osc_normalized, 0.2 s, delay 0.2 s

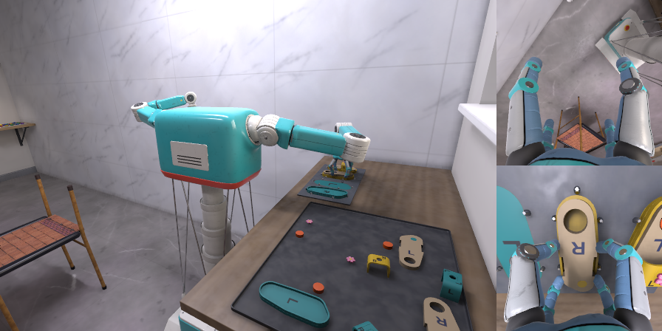R 405 -486 34, 0 -1 -100, 70 -71 1, 70, tips 0 -43 123, 38 0 123, 0 41 123, -43 0 123. L 340 377 187, 0 0 -100, 0 -100 0, 126, tips 0 73 123, 73 0 123, 0 -73 123, -73 0 123. Base. Camera -852 -708 509, 81 48 -33, 50 -87 -5

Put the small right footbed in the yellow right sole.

[-0.002, 0.001, 0.003, 0.000, 0.000, 0.000, -0.20, 0.000, -0.022, 0.001, 0.031, -0.006, 0.001, 0.003, 0.036, 0.002, -0.035, -0.006, 0.001, 0.000, 0.000, 0.000, 0.000, 0.000, 0.000, -1.00, 0.000, 0.000, 0.000, 0.000, 0.000, 0.000, 0.000, 0.000, 0.000, 0.000, 0.000, 0.000, 0.000, 0.000, 0.000]
